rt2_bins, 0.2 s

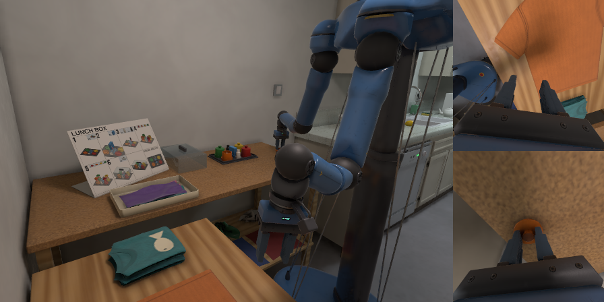R 139 -705 24, 2 -9 -100, 98 20 0, 27. L 404 529 126, 12 1 -99, 99 10 12, 47. Base. Camera 516 1019 516, -1 -96 -29, -100 0 2

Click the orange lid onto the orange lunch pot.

0 128 128 128 128 128 128 189 128 128 128 128 128 128 127 128 128 128
